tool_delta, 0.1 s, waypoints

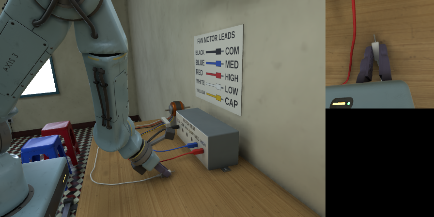R -16 326 522, 60 77 23, 35 1 -94, 11. Camera 342, -2 26 97, 100 7 0

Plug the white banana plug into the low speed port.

R500500500500499500489
